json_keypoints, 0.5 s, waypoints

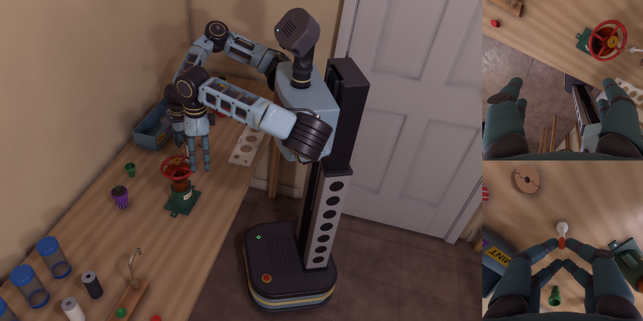R 470 -100 947, 0 0 -100, -37 93 0, 8, tips 19 -13 131, 19 11 131, -19 7 131, -19 -7 131. L 402 253 1195, 0 0 -100, 0 -100 0, 112, tips 19 66 131, 19 -66 131, -19 -66 131, -19 66 131. Base. Camera 390 1068 1890, -10 -74 -67, -99 13 1
{"right": {"points": [469.9, -100.2, 1067.0, 475.1, -112.7, 947.0, 464.8, -87.0, 947.1], "thumb": [18.6, -12.6, 131.3], "index": [18.6, 11.3, 131.4], "middle": [-18.6, 7.2, 131.3], "ring": [-18.6, -7.2, 131.3]}, "left": {"points": [402.5, 253.3, 1314.9, 402.4, 187.3, 1195.0, 402.3, 319.0, 1194.8], "thumb": [18.6, 66.1, 131.0], "index": [18.6, -66.1, 131.0], "middle": [-18.6, -66.1, 131.0], "ring": [-18.6, 66.1, 131.0]}, "base": [0.0, 0.0, 0.000]}

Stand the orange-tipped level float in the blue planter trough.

{"right": {"points": [472.7, -113.2, 1095.4, 477.0, -121.9, 975.4, 468.1, -104.0, 975.4], "thumb": [18.6, -8.1, 130.3], "index": [18.6, 6.5, 130.6], "middle": [-18.6, 5.5, 130.2], "ring": [-18.6, -5.5, 130.2]}, "left": {"points": [402.9, 253.3, 1314.8, 402.6, 187.3, 1194.9, 402.5, 319.0, 1194.8]}}
